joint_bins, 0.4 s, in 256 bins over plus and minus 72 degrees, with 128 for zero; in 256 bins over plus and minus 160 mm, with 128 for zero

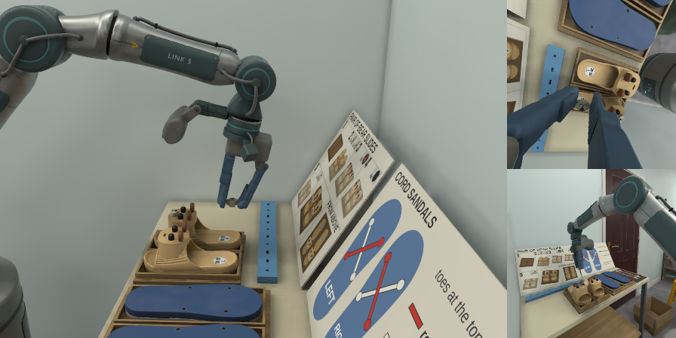R joints 29 34 73 2 86 -84, 540 -274 146, -18 14 -97, -80 56 22, 22. Torso joints 44. Base. Camera 111 -1013 517, 52 78 -34, 83 -56 0

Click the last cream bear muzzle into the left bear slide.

134 112 153 140 113 184 49 128 128 128 128
